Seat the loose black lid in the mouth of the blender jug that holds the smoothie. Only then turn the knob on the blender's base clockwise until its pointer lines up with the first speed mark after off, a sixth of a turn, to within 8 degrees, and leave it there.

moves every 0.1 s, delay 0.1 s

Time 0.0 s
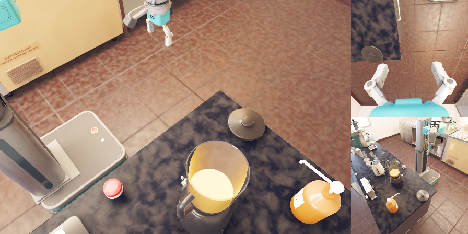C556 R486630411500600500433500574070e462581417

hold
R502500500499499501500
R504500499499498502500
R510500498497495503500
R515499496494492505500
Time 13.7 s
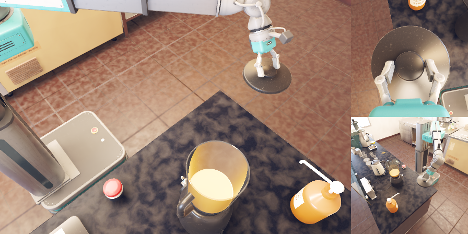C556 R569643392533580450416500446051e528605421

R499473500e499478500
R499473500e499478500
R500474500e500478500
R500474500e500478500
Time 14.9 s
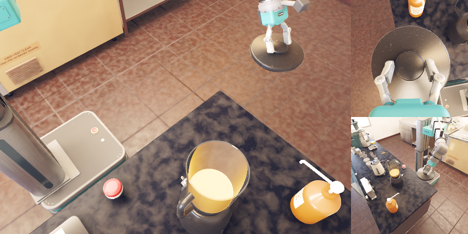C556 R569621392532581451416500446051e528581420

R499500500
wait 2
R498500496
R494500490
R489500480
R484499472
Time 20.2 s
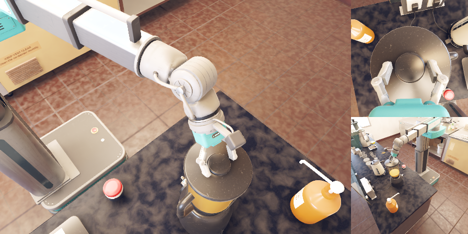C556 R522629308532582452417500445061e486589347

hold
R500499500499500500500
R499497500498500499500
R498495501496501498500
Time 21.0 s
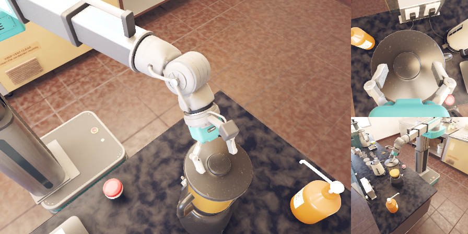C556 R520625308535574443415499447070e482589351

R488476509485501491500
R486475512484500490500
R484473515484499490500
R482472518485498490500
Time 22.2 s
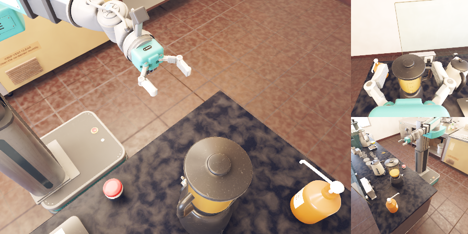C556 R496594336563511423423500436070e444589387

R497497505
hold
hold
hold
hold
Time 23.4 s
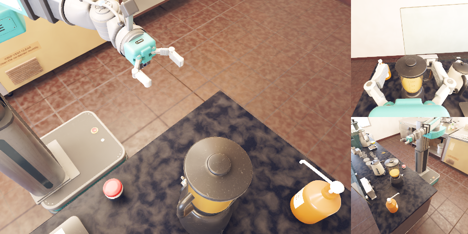C556 R494594340566507425425500434070e440590389

R500516500e500517500
R500519500e500519500
R500522500e500520500
R500524500e500522500
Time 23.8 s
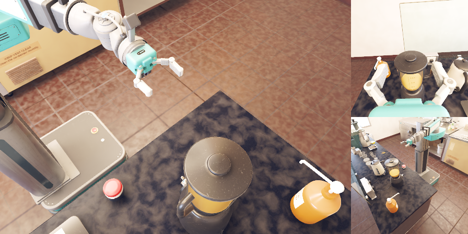C556 R494602340566507425425500434070e440597389

R500527500e500522500
R500527500e500522500
R500525500e500521500
R500525500e500521500
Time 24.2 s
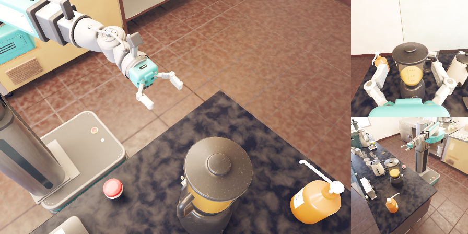C556 R494613340566508425425500434070e440607389

R500524500498500499500e500521500
R500525500e500522500
R500525500e500522500
R500525500e500522500
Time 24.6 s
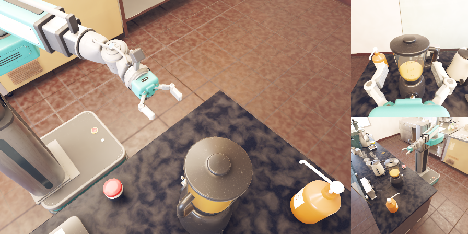C556 R494623340566509425425500434070e440617389

R500525500e500522500
R500525500e500522500
R500525500e500521500
R500525500e500521500
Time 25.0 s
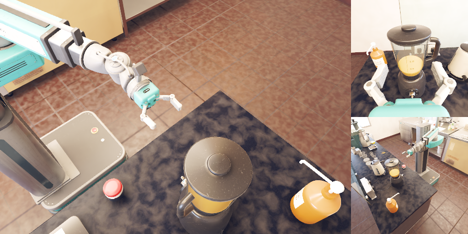C556 R494633340566509425425500434070e440627389

R500524500e500522500
R500524500e500521500
R500525501e500522500
R500525501e500522500
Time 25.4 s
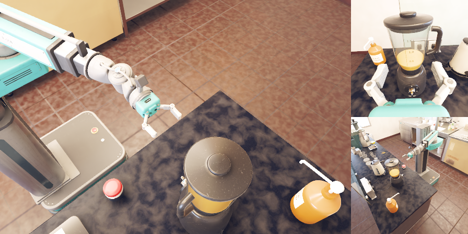C556 R494643340566508425425500434070e440637389

R500524500e500521500
R500524500e500521500
R500524500e500522500
R500524500e500522500
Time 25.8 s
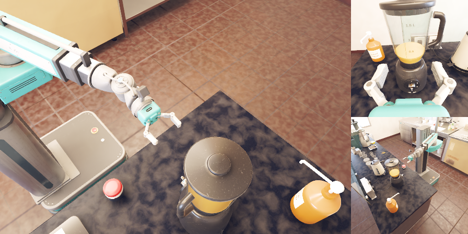C556 R494652340566508425425500434070e440647389

R500524500e500522500
R500526500e500521500
R500525500e500522500
R500525500e500521500
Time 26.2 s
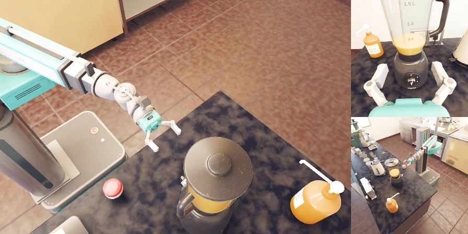C556 R494663340566508425425500434070e440657389

R500524500e500522500
R500524500e500521500
R500525500e500521500
R500525500e500521500
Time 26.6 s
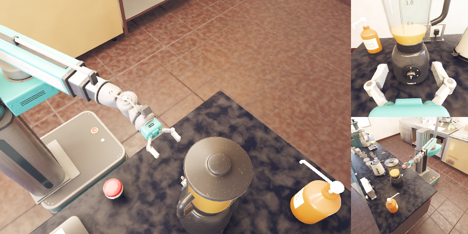C556 R494672340566508425425500434070e440667389

R500524500e500522500
R500524500e500522500
R500524500e500522500
R500523500e500522500
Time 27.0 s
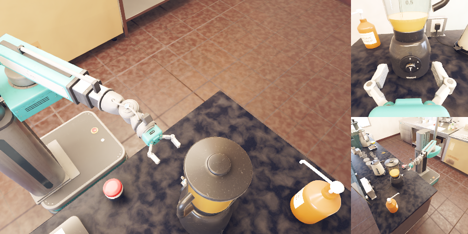C556 R494682340566508425425500434070e440677389

R500520500e500522500
R500516500e500519500
R500512500e500513500
R500508500e500508500
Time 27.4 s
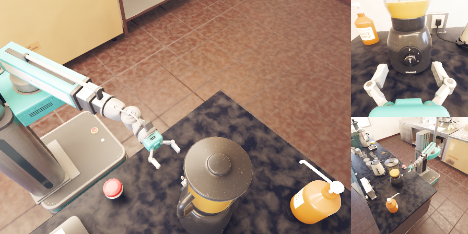C556 R494690340566507425425500434070e440687389

R500505500e500505500
hold
hold
hold
R500503500
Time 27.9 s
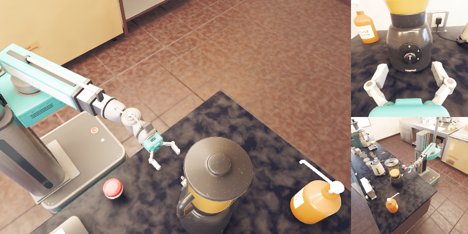C556 R494692340566507425425500434070e440689389

R500510500e500510500
R500517500e500517500
R500521500e500520500
R500520500e500520500
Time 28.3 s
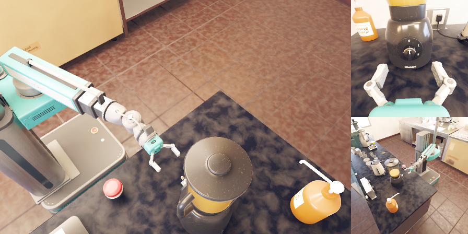C556 R494698340566507425425500434070e440693389

R500514500e500514500
hold
hold
R504499497500500500476
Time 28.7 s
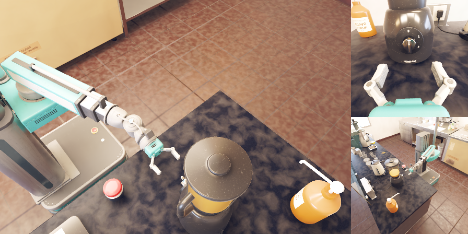C556 R494702340566506425425500434070e440699389

R508500492500500500460
R512500487500501499500
R515499484500501499462
R515499484
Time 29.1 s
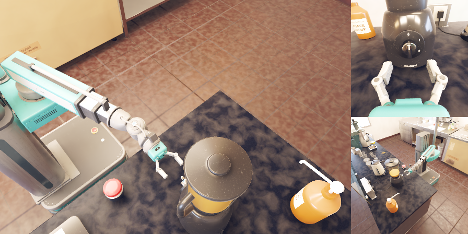C556 R498702335566506425425500434053e443699386

R513500486
R509500491
R505500495
hold
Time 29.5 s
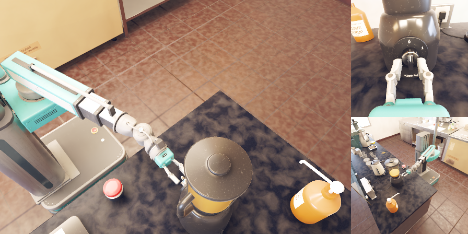C556 R503702330566506425425500434026e449699380

R500500499500500500474
hold
hold
hold
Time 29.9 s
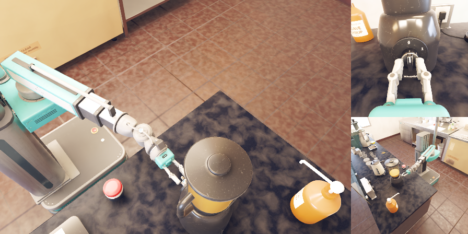C556 R503702330566506425425500434018e450699380

hold
hold
hold
hold
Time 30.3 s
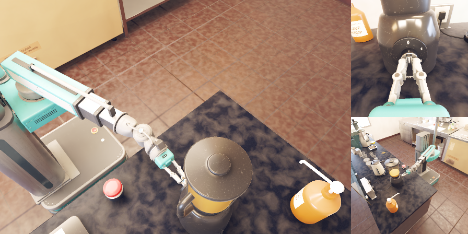C556 R503702330565506425424500434009e450699380

hold
hold
R501500501504500494500
R501500501510501488500
R501499501516501482500
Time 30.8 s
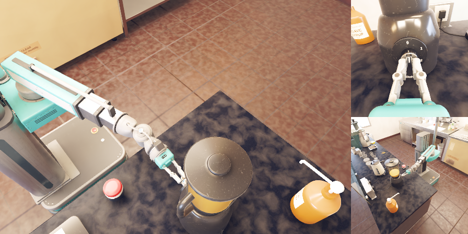C556 R503702330566506425425511435009e450699380

R501499501520502477500
R501499501522502474500
R501499501522502473500
R501499501522502473500
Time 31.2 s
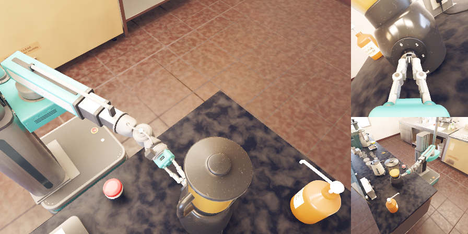C556 R503702330565507425433551446009e450699380

R501499501521502474500
R501499501517502479500
R501499501512502484500
R501499501506501491500
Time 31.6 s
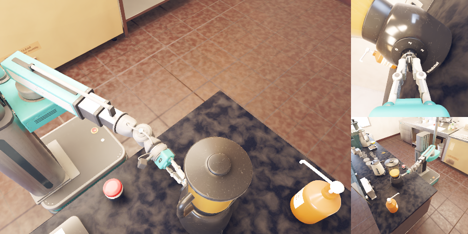C556 R503702330565506425455583468009e450699380

R501499501502500497500
hold
hold
R501499501500500500517
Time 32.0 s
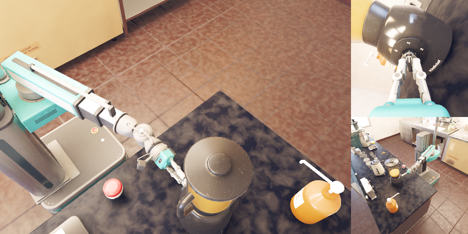C556 R503702330565506424459586471009e450699380

hold
hold
hold
hold
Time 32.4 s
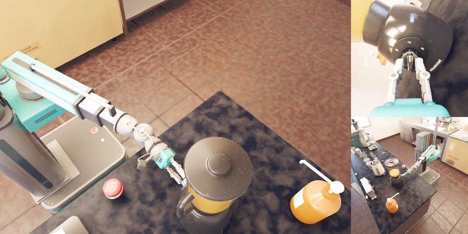C556 R503702330565506424459586471022e450699380

hold
R500500500500500500506
R498500502
R495500506500500500519
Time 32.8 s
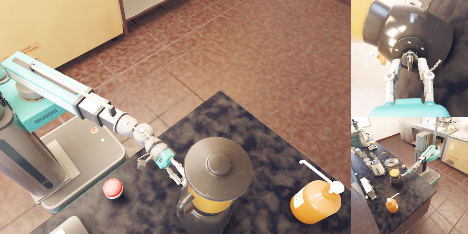C556 R503702330565506424459586471031e450699380

R489500513
R482500520500500500530
R479499525
R478499526500500500521
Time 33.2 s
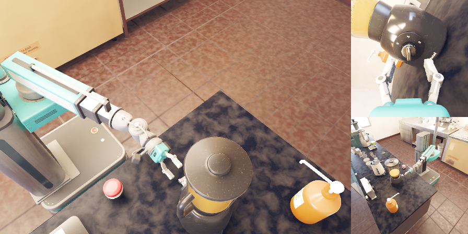C556 R497702337565506424459586471053e445699385

R482500521
R488500513
R495500507
hold
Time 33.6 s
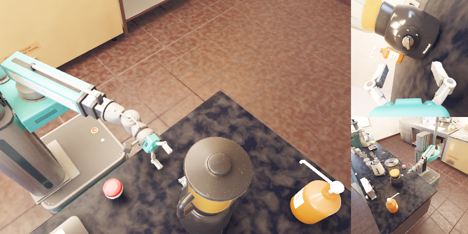C556 R490702345565506424459586471070e437699393

hold
hold
hold
hold
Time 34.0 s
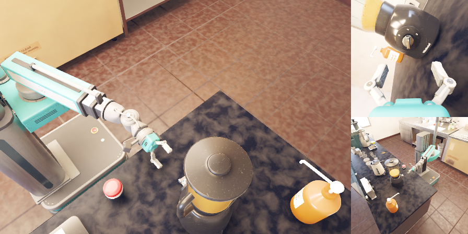C556 R490702345565506424459586471070e436699394

hold
hold
hold
hold
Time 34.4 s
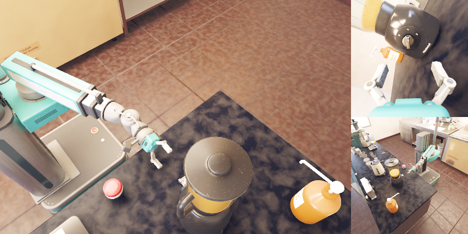C556 R490702345565506424459586471070e436699394

hold
hold
hold
hold
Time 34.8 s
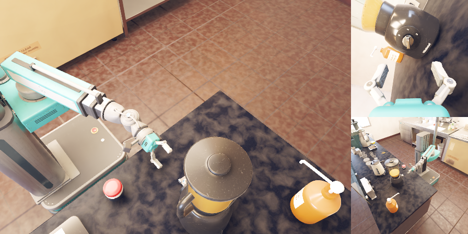C556 R490702345565506424459586471070e436699394

hold
hold
hold
hold
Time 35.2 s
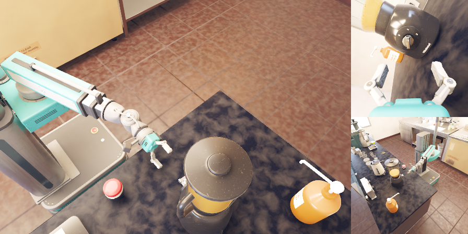C556 R490702345565506424459586471070e436699394

hold
hold
hold
hold
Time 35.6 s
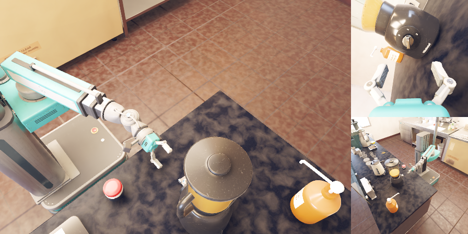C556 R490702345565506424459586471070e436699394

done
